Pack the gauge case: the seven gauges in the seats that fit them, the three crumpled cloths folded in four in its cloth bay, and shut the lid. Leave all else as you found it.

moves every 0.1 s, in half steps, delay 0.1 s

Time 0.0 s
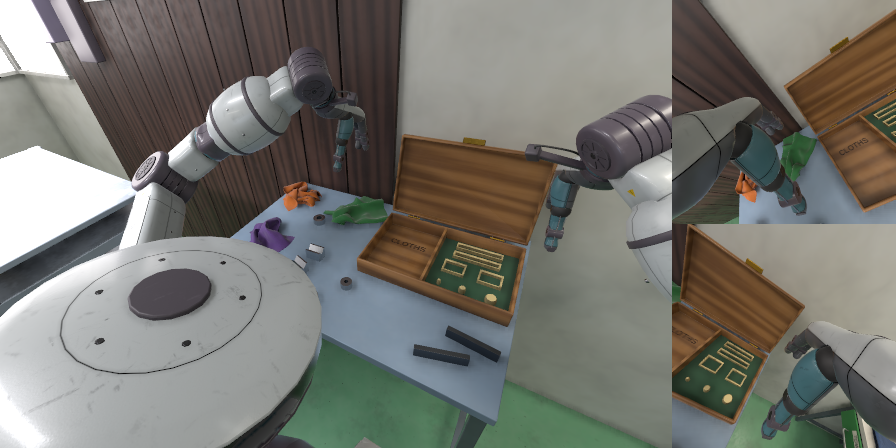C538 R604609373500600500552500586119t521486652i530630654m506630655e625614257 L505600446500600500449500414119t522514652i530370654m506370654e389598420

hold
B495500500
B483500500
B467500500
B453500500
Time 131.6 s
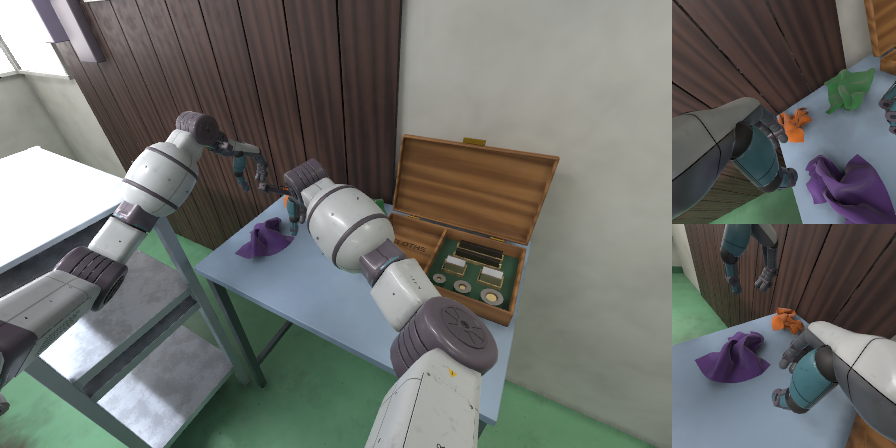C538 R460650436478597501503500600039t521529653i530587654m505590654e531614311 L423633476500600500448500415049t522477653i530407654m506407655e356626367

R450546549502494484500e434436546
R451544551501494482500e418438546
R451544553501494482500e401448544
R455542553502494484500e392470533
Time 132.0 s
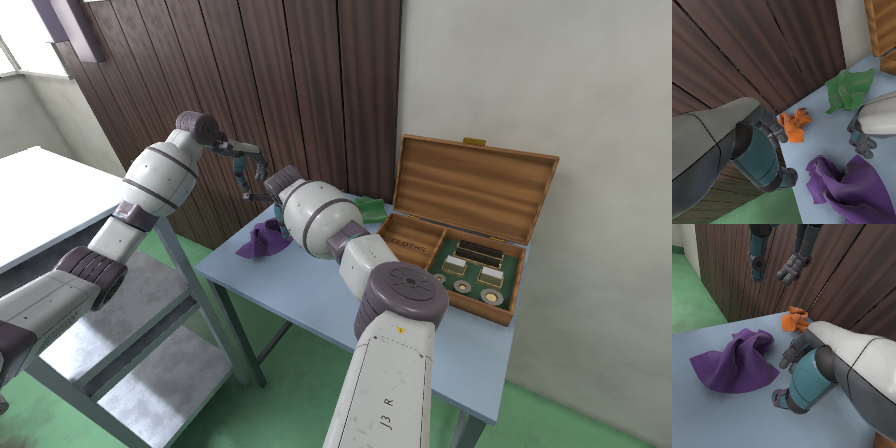C538 R450660446490599499497500600040t521528653i530588654m506589654e516603321 L424633476499600500448500415049t522477653i530407654m506407655e356626367

R462544548502496486500
R478544529503498492500
R491542511503500495500
R504524501 L502498500
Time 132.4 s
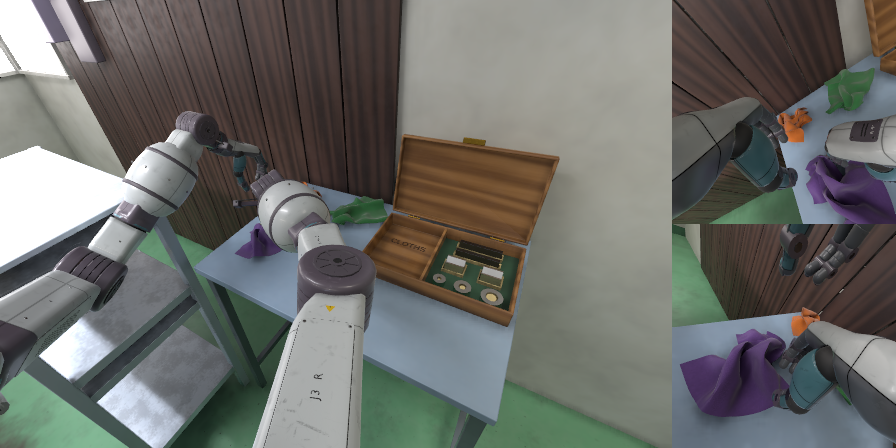C538 R442669455499600499494501600040t521528653i530588654m506589654e494600326 L423634476500600500448500415049t522477653i530407654m506407655e356627367

hold
R502500500
hold
hold
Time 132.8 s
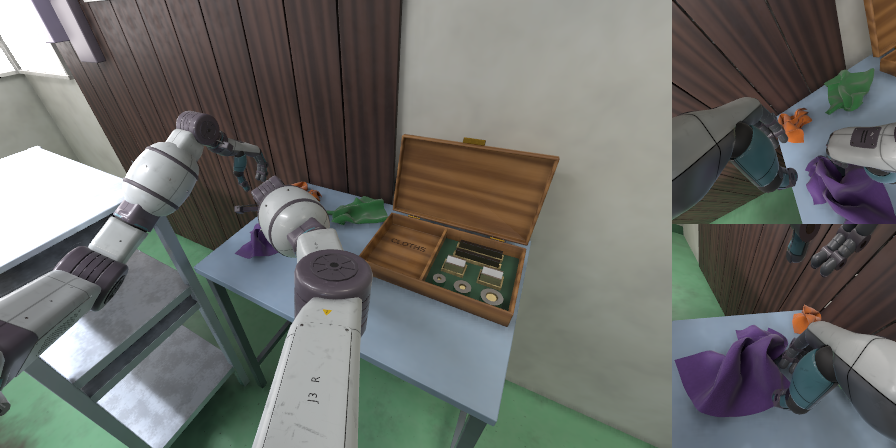C538 R443672455500600500494500600040t521528653i530588654m506589654e494601326 L424633476500600500448500415049t522477653i530407654m506407655e356626367

hold
R500502500
hold
hold
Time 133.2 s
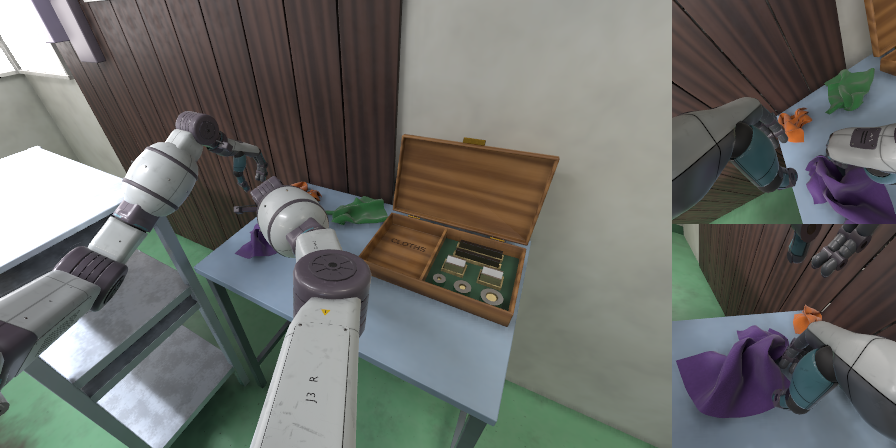C538 R442673455500600500494500600040t521528653i530588654m506589654e493601326 L423633476500600500448500415049t522477653i530407654m506407655e356626367

hold
R500506498
R501512492
R503518490
R503516490
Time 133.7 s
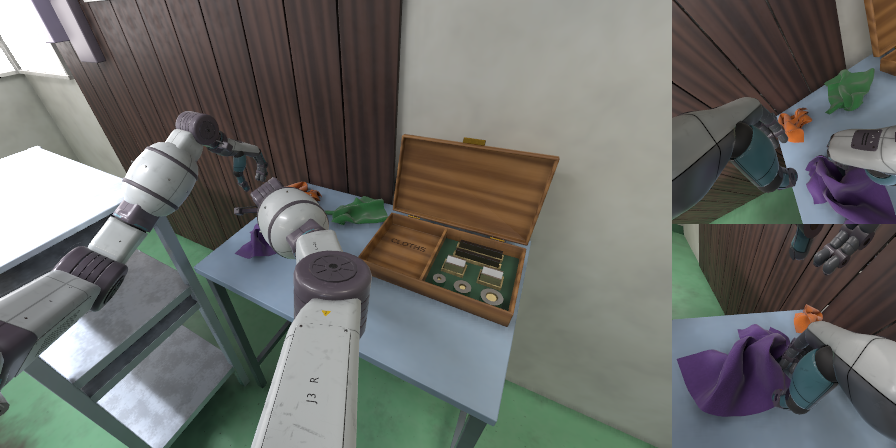C538 R442674454500600500494500600040t521528653i530588654m506589654e494602325 L423633476500600500448500415049t522477653i530407654m506407655e356626367

hold
R500502498
hold
hold
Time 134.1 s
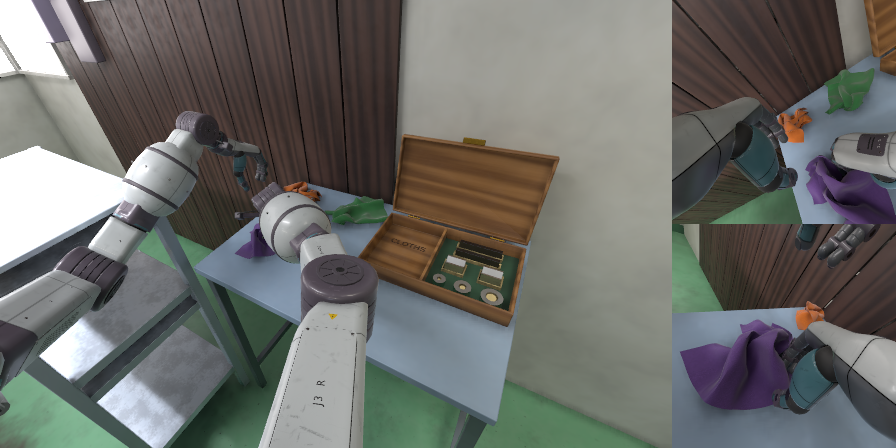C538 R443676453500600500494500600040t521528653i530588654m506589654e496603325 L423633476500600500448500415049t522477653i530407654m506407655e356626367

hold
R500504500
R500506500
R500506500
R500504500
R500506500
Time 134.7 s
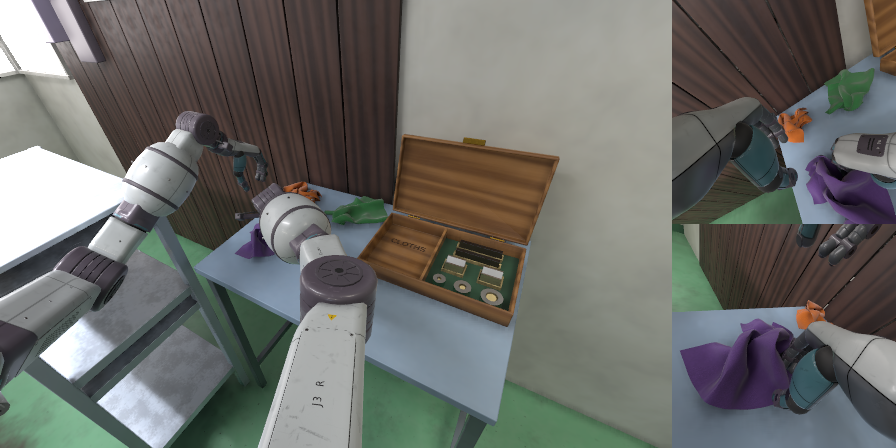C538 R443677453500600500494500600040t521528653i530588654m506589654e496604325 L423633476500600500448500415049t522477653i530407654m506407655e356626367

R500508500
hold
R500506500
Rt500499501
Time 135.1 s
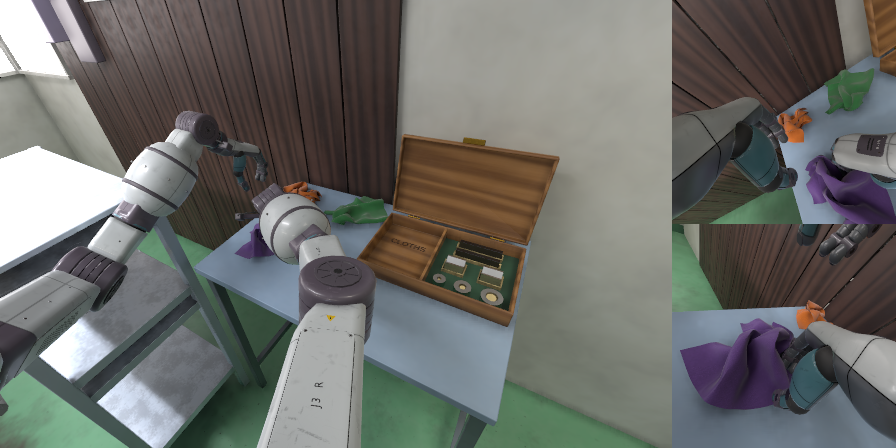C538 R443677453500600500494500600040t521528653i530588654m506589654e495604325 L423633476500600500448500415049t522477653i530407654m506407655e356626367

hold
hold
R500506500500498498500t500502500i500497500m500497500
Rt500505500i500496501m500496501
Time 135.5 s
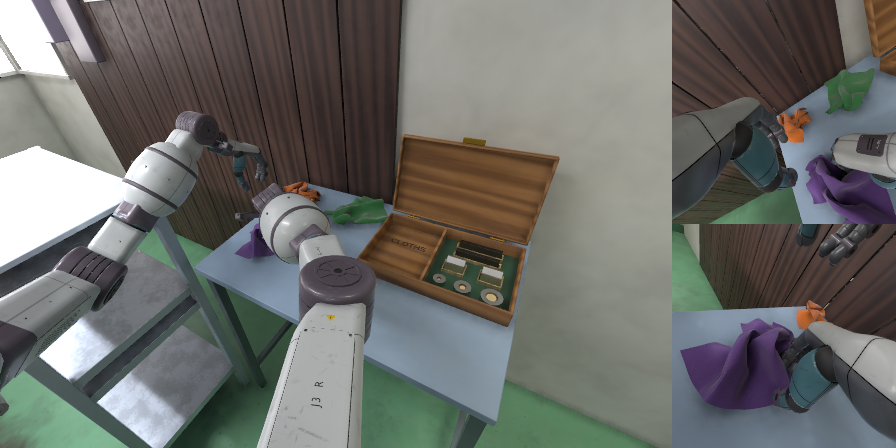C538 R443677453500600500494500600038t521529653i530588654m506588654e495604325 L423633476500600500448500415049t522477653i530407654m506407655e356627367

R500506500500500500500t500505500
Rt500505500i500495500m500495500
Rt500505500i500492500m500494500
Rt500504500m500494500
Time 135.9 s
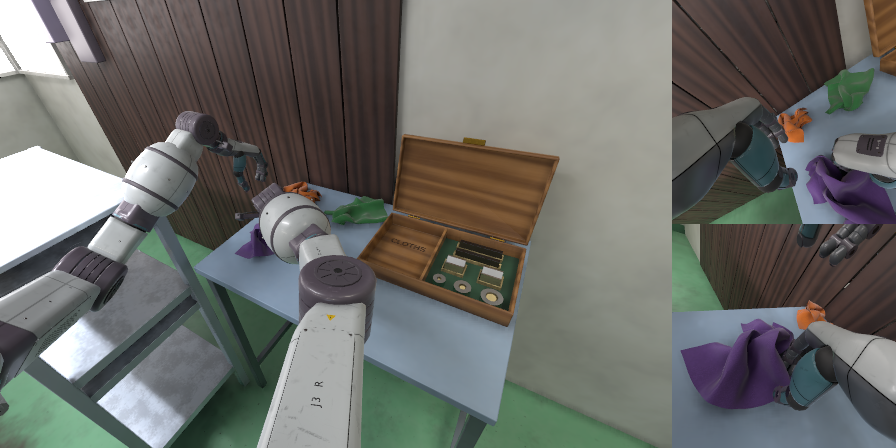C538 R443677453500600500494500600027t521534653i530582655m506582655e495604325 L424633476500600500448500415049t522477653i530407654m506407655e356627367

Rt500505500i500493500m500495500
R500506500t500505500i500493500m500494500
Rt500505500i500493500m500494500
Rt500505500i500493500m500494500
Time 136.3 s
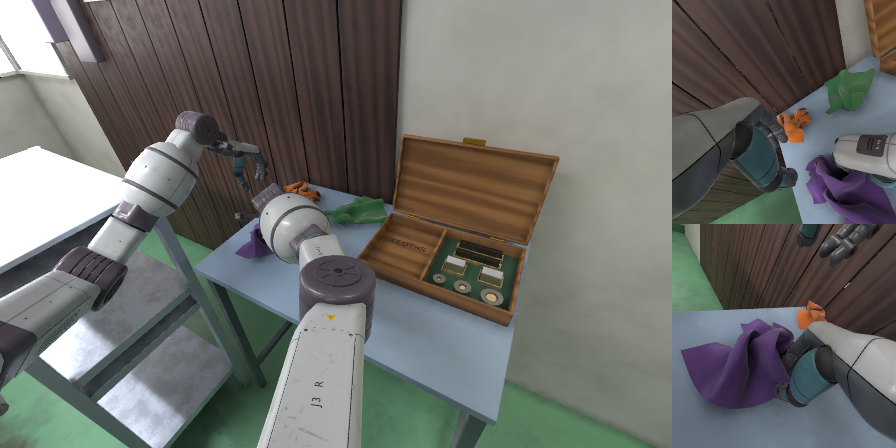C538 R442677453500600500494500600013t521540654i530573655m506575655e495604325 L423633476500600500448500415049t522477653i530407654m506407655e356626367

Rt500505500i500492500m500494500
Rt500506500i500492500m500494500
Rt500506500i500492499m500494500
Rt500506500i500494499m500494500
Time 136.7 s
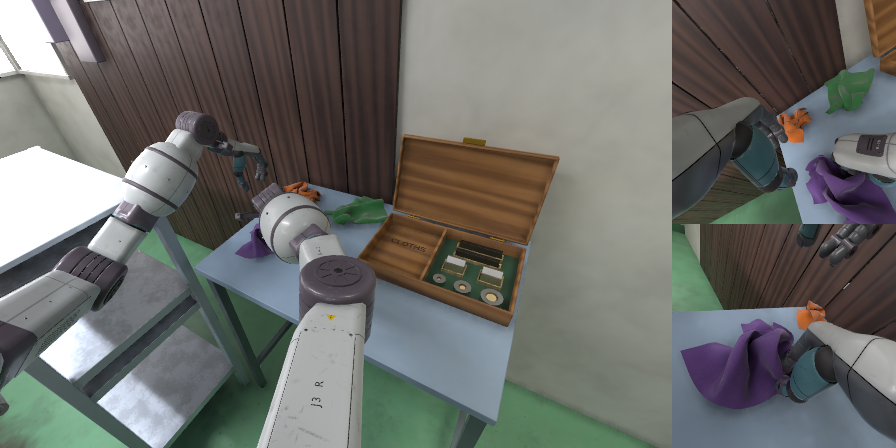C538 R443677453500600500494500600001t521545654i530565656m506567655e495604325 L423633476500600500448500415049t522477653i530407654m506407655e356626367

Rt500507499m500494499
Rt501508497i500492497m500497498
R502506502t502522492i499483493m501494496
Rt504534486i498475489m501490495
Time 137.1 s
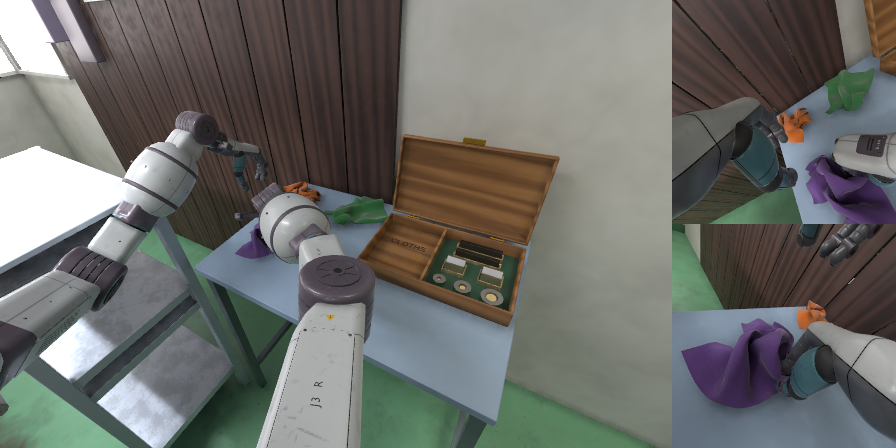C538 R443677453500600500494500600000t521547654i530564655m506563654e495604325 L423633476500600500448500415049t522477653i530407654m506407655e356626367

Rt504538483i498473488m501489495
hold
R500506500
Ri498474488
hold
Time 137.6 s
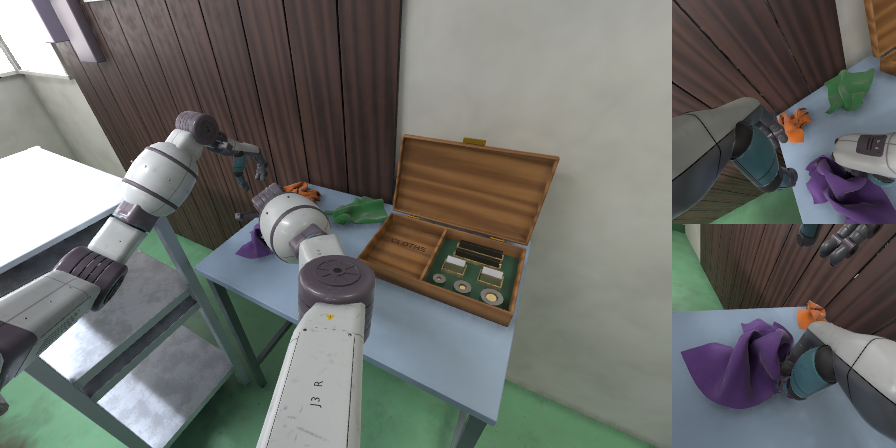C538 R442677453500600500494500600000t521547654i530563655m506560653e495604325 L423633476500600500448500415049t522477653i530407654m506407655e356626367

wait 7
R502508500
hold
R502506500
hold
hold
hold
hold
hold
R502494500500502500500
R502484498500504500500
R505472493500508498500
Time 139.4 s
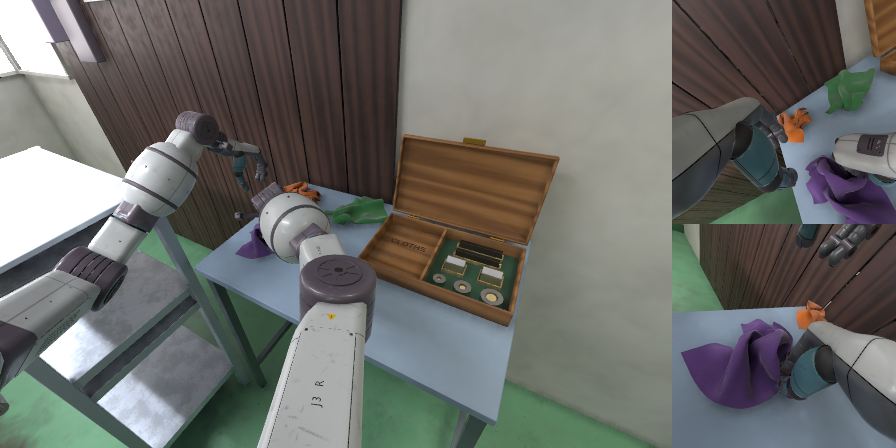C538 R443676453500600500495500600000t521547654i530563655m506560653e496603325 L423633476500600500448500415049t522477653i530407654m506407655e356627367

R508468483500512498500
R514474470500518500500
R520486459500524500500
R524492452500526500500
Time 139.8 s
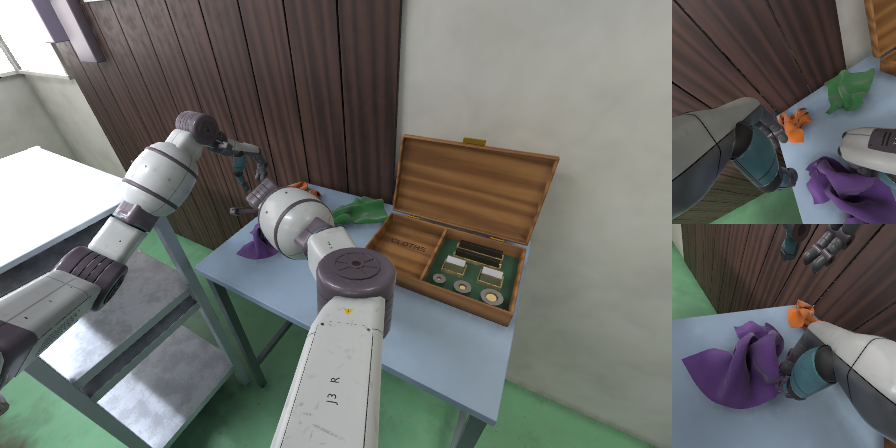C538 R445670447500600501507499600000t521547654i530563655m506560653e506600324 L423633476500600500448500415049t522477653i530407654m506407655e356626367

R521494451498526500500
R521496451498528500500
R519496451498528500500
R521496451498528498500
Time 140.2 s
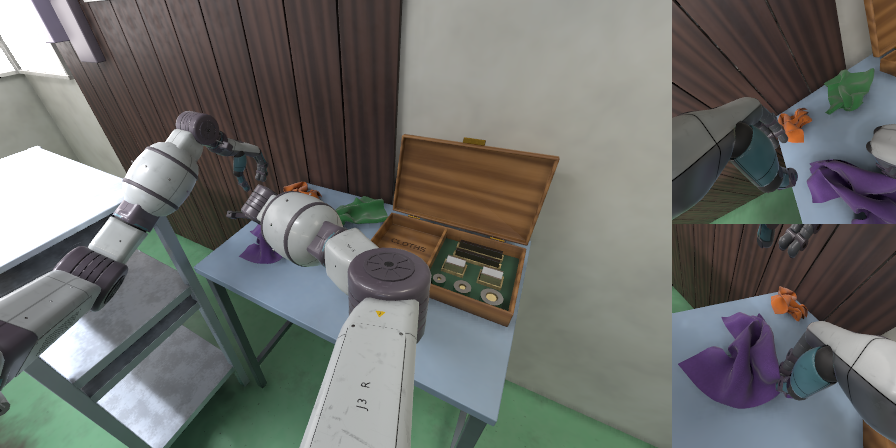C538 R449669438500600501524499597000t521547654i530563655m506560653e514599322 L424633476500600500448500415049t522477653i530407654m506407655e356626367

R523496450498528498500
R521496451498528498500
R521496451498528500500e525506490
R519494451498526500500e525508488
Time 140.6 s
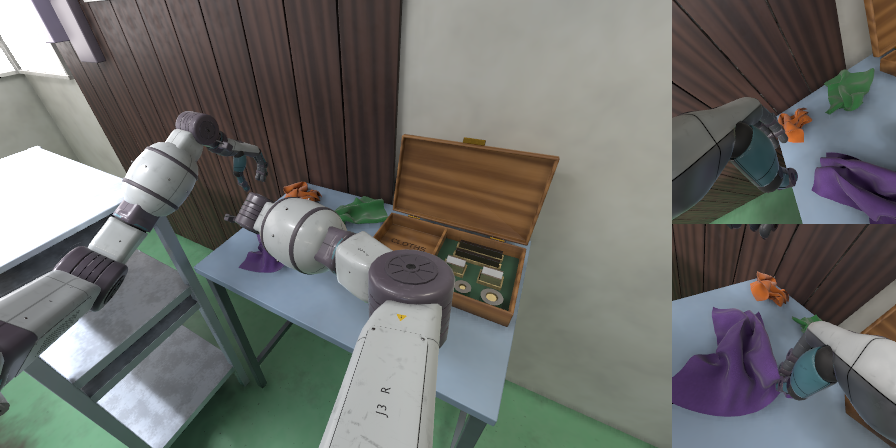C538 R454668428500600501543499590000t521547654i530563655m506560653e522598320 L424633476500600500448500415049t522477653i530407654m506407655e356626367

R522496453498526498500
R517496461498522498500
R512498472496516499500
R506500485496510501500
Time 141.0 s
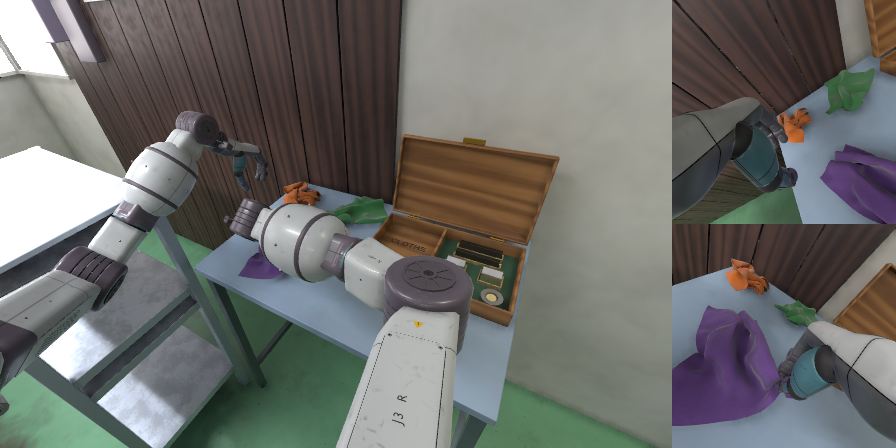C538 R458667419500600501557499582000t521547654i530563655m506560653e527599317 L424633476500600500448500415049t522477653i530407654m506407655e356626367

R501500496498504500500
hold
hold
hold
hold
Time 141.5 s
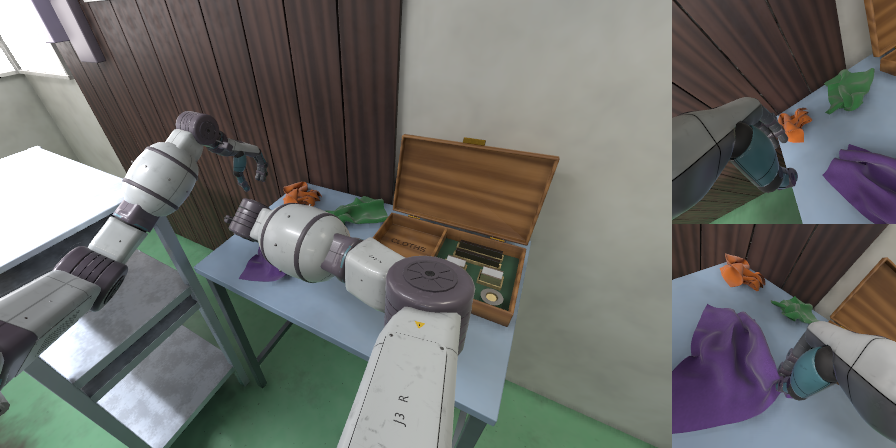C538 R458667418500600500559500581000t521547654i530563655m506560653e527599317 L423633476500600500448500415049t522477653i530407654m506407655e356626367

Le514512498
Le534528497
Le548536495
Le554534495
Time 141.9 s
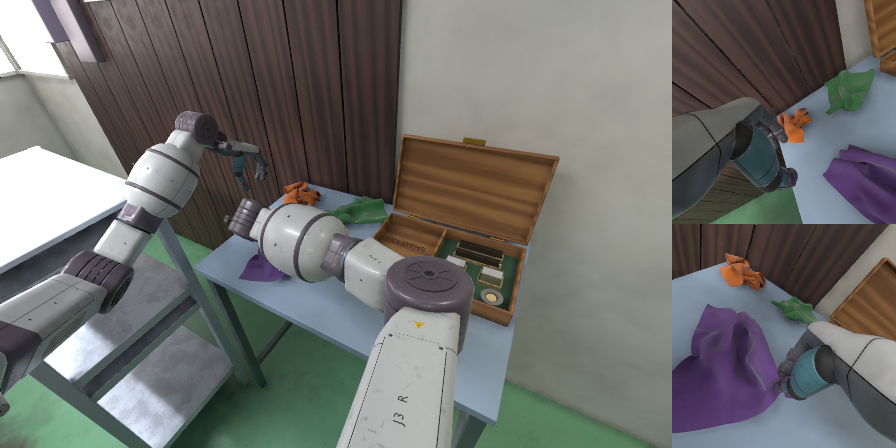C538 R458667418500600500559500581000t521547654i530563655m506560653e527599317 L423633476500600500448500415049t522477653i530407654m506407655e359629367

Le556530494
Le558530496
Le548524497
hold
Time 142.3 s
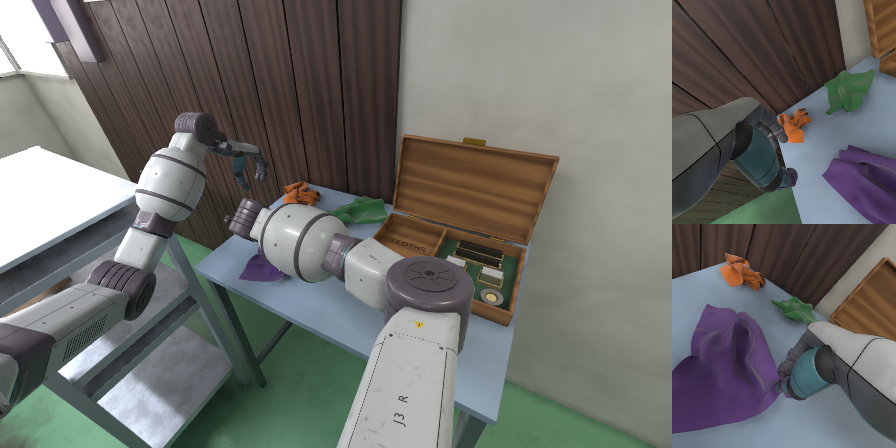C538 R458667418500600500559500581000t521547654i530563655m506560653e527599317 L424633476501600500447500415049t522477653i530407654m506407654e370636366

L498498502
hold
hold
hold
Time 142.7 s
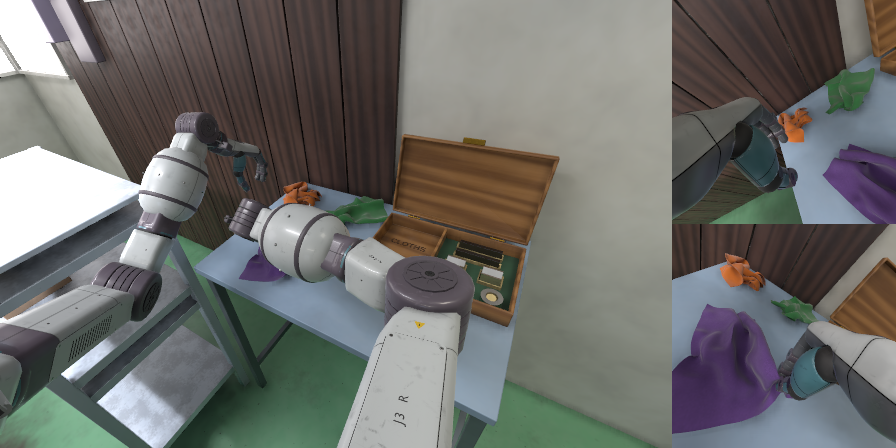C538 R458667418500600500559500581000t521547654i530563655m506560653e527599317 L423633476500600500447500415049t522477653i530407654m506407655e373637366

R502500500502500502500 L498508482500498500500t499498500i500502500m500503500
R502500498503500504500 L493516463t499496500i500504500m500505500
R501502496505500505500 L487528439500496500500i500504500m500505500
R501500496507500509500 L484532426500494500500t500496500i500504500m500504500
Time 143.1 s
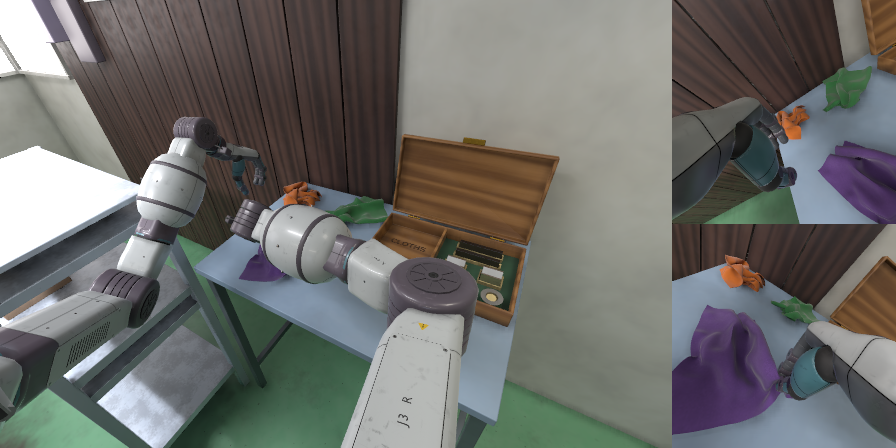C538 R459667418498600502559500581000t521547654i530563655m506560653e529600316 L422636469500600501449500414042t521474653i529411654m506411654e369643361

R503502495508500511500 L480540416t500497500i500503500
R505502495508500511500 L482540416498496500500t501495499i500503499m500502499
R503504495507500509500 L482540416498494500500t500501500i500501500m500501500
R504502497507502509500 L482540416498494500500t500499500e471554437
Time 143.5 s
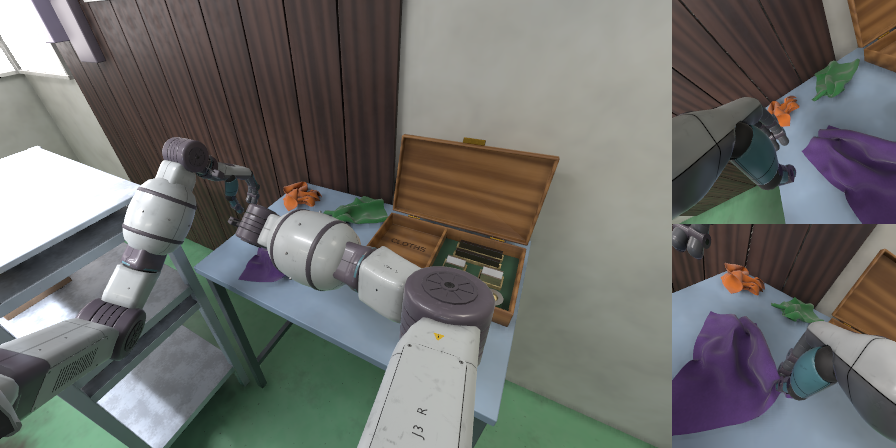C538 R459667417492599507559499581000t521547654i530563655m506560653e533602314 L419643454500600501452501412036t522470653i529414654m506414654e363652352

R501502496506500511500 L482540416498496500500t500493499i500504499m500502499
R503502495508500511500 L482540416498496498500t500500501i501500500m500499500
R505502495507500509500 L482540416496494501500t500499500i500501500m500501500
R503502495507500509500 L486542417496494501500t500504501i500498501m500499501
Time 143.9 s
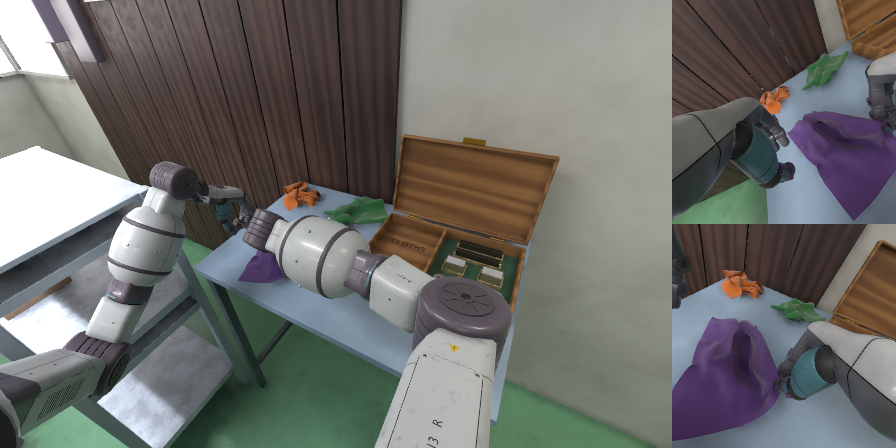C538 R459668417484598512559499581000t521547654i530563655m506560653e538605310 L415652435500600501456501410034t521469653i530415654m506414654e354665334

R504502497508500511500 L496546426
R503504495508500511500 L509556434498498500500
R503502495508500511500 L523564444
R506504497505500509500 L528570456
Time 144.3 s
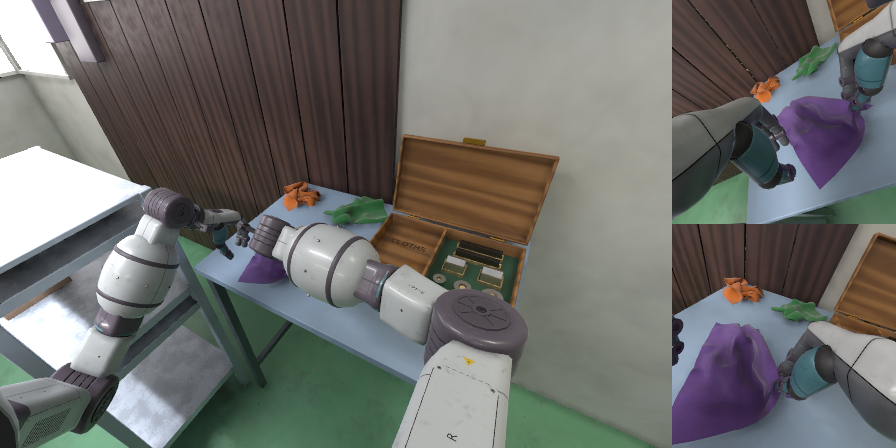C538 R460668416477596517559500581000t521547654i530563655m506560653e543608307 L416663421501600501457501410036t521470653i530414655m506414655e351673321

R504504497505500507500 L520564473
R502502500505502505500 L509550489
R500500500 L500528500
R500500500500500502500 L500512500
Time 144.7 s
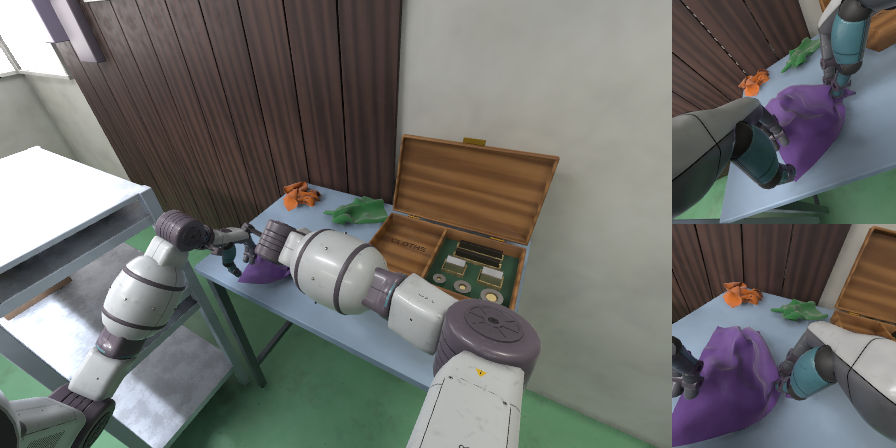C538 R460668416473594520560500580000t521547654i530563655m506560653e544610305 L419673417500600500457500410036t521470653i530414655m506414655e351677314

hold
hold
hold
hold
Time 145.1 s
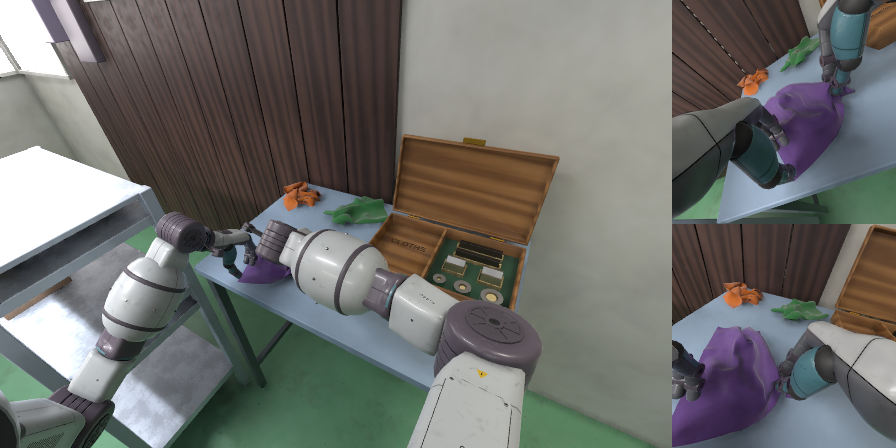C538 R460668416473594520559500581000t521547654i530563655m506560653e545610305 L419673417500600500457500410036t521470653i530414655m506414655e351677314

L497510494e505506489
L494518489
L497516490
hold
hold
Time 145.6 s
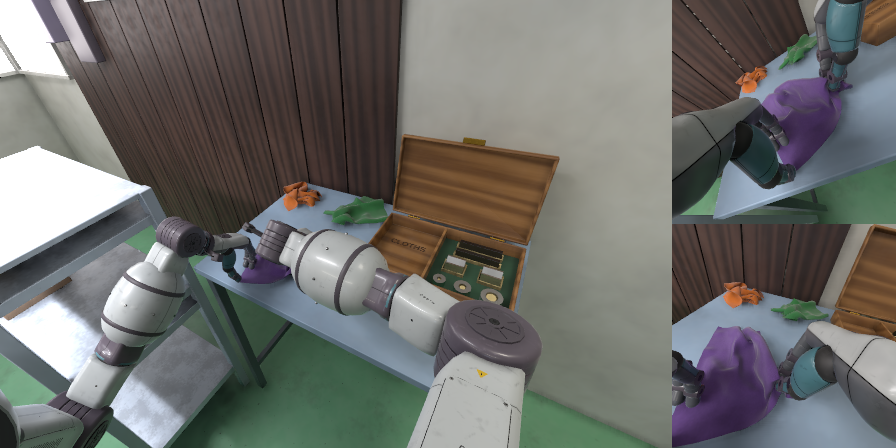C538 R460668416473594520559500581000t521547654i530563655m506560653e545610305 L419676416500600500457500410036t521470653i530414655m506414655e351678311

hold
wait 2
L500504500
L500506500
L500506500
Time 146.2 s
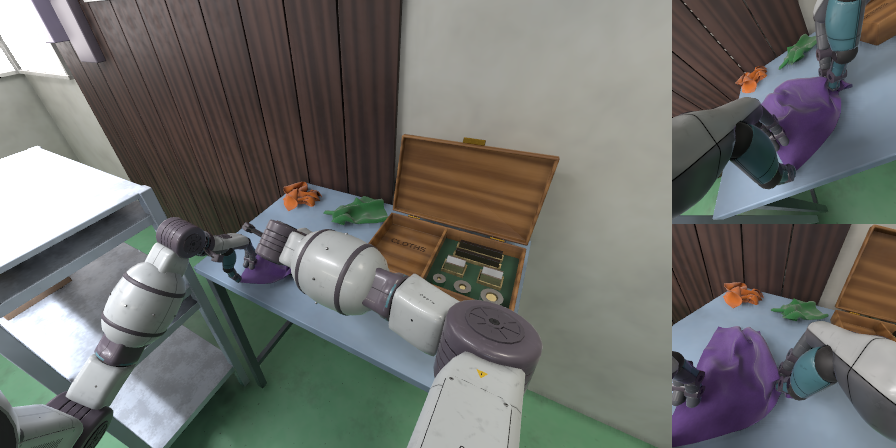C538 R460668416473594520559500581000t521547654i530563655m506560653e545610305 L419677416500600500457500410036t521470653i530414655m506414655e351678311

L500506500
L500506500
L500506500
hold
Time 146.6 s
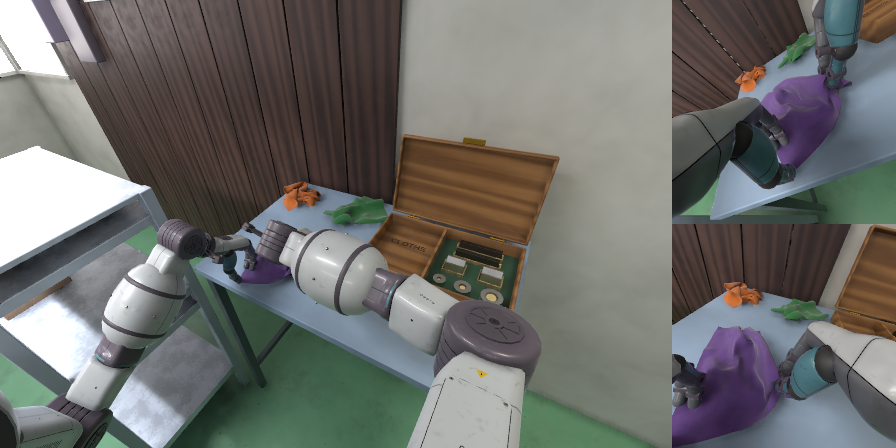C538 R460668416473594520559500581000t521547654i530563655m506560653e545610305 L419678416500600500457500410036t521470653i530414655m506414655e351679310

hold
Lt500497500i500501500m500502500
Lt500494500i500505500m500505500
Lm500505500
Lt500495500i500505500m500505500
L500502500t500495500i500505500m500505500
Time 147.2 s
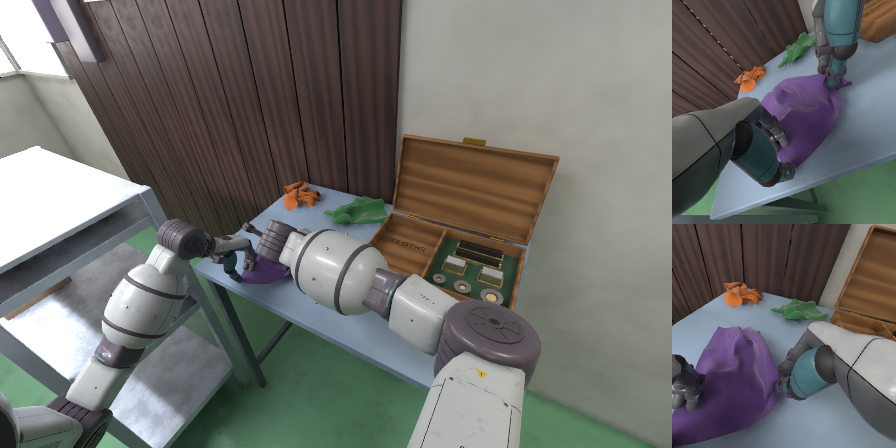C538 R460668416473594520559500581000t521547654i530563655m506560653e545610305 L419678416500600500457500410027t522466653i530419655m506419655e351679310

L500504500t500495500i500505500m500505500
Lt500495500i500505500m500505500
L500506500t500494500i500505500m500505500
Lt500494500i500505500m500505500
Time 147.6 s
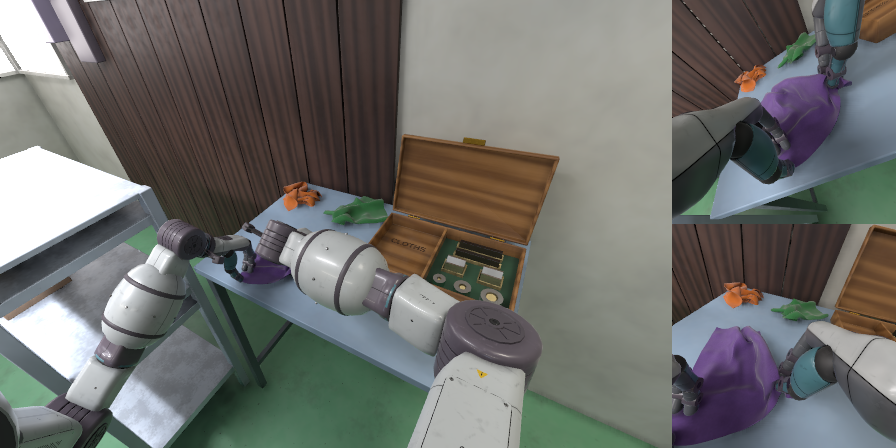C538 R460668416473594520559500581000t521547654i530563655m506560653e545610305 L419678416500600500457500410018t522463654i530424655m506424655e351679310

Lt500493499i500505500m500505500
L500506502500500500500t500492499i500505500m500505500
Lt500492499i500506500m500506500
Li500506500m500505500
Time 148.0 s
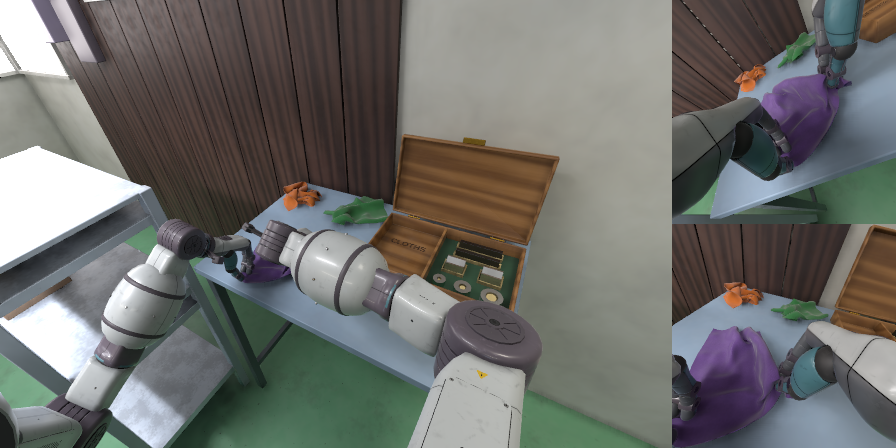C538 R460668416473594520559500581000t521547654i530563655m506560653e545610305 L419678415500600500457500410005t522456654i530430655m506431655e351679310

Lt500495500i500506500m500505500
Lt500495500i500506499m500505500
Lt500494500i500505499m500504500
Lt500493500m500503500
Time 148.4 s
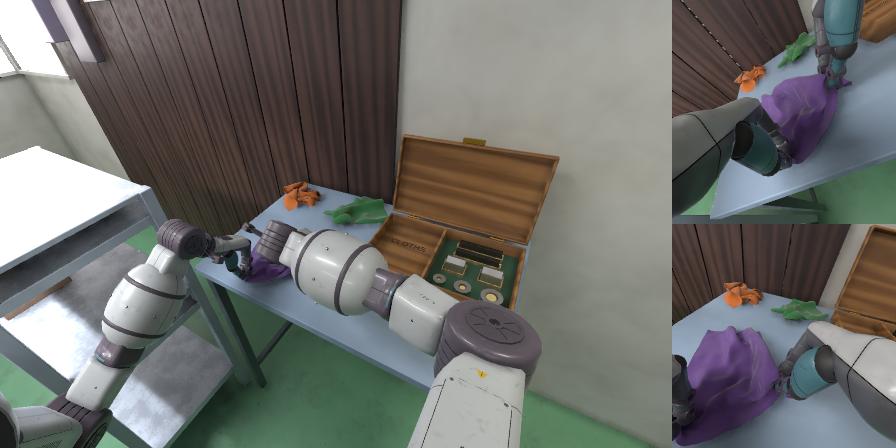C538 R460668416473594520559500581000t521547654i530563655m506560653e545610305 L419678416500600500457500410000t522452654i530436655m506437655e351679310

Lt500491497i500506498m500503499
Lt502477491i499516494m501508496
Lt504465484i498524489m501512493
Lt505462482i498526488m501513493
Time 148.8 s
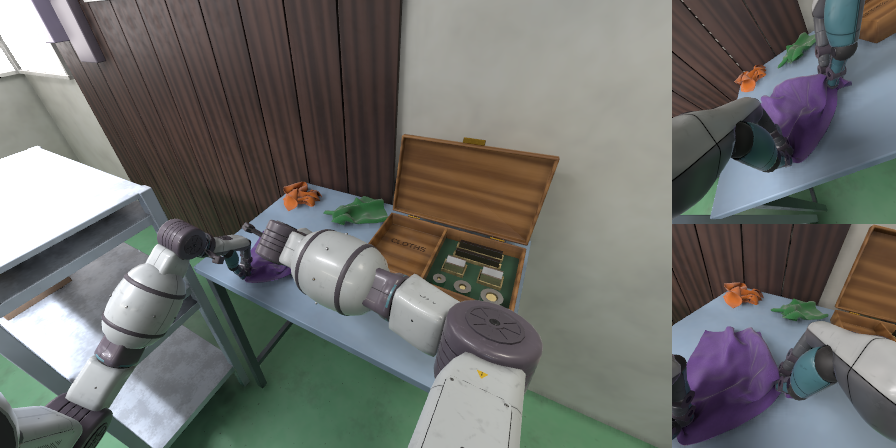C538 R460668416473594520559500581000t521547654i530563655m506560653e545610305 L419678416500600500457500410000t521450654i530437655m506438655e351679310

hold
hold
L498506500
hold
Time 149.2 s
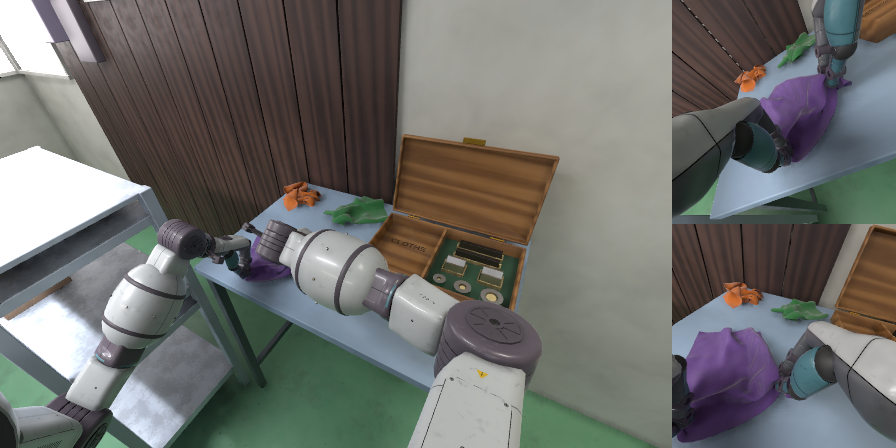C538 R460668416473594520559500581000t521547654i530563655m506560653e545610305 L419678416500600500457500410000t520449654i530439654m504441654e351679310

hold
L500506500
Lt506464483
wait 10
R501490496500500498500 L502494502
